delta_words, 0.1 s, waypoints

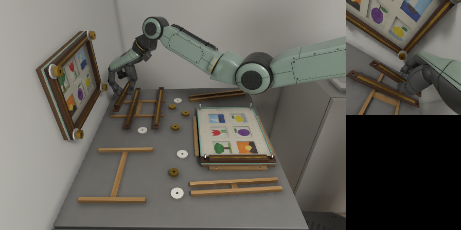R -200 445 795, -6 100 1, -99 -6 13, 17, tips 19 38 149, 31 74 150, 8 75 150, -14 51 68. Base. Camera 1306, -2 58 81, 100 4 0

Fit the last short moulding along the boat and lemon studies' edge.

R down 1 ccw 1 close 14t502515495i499493498m499492497r500500500 B500500500
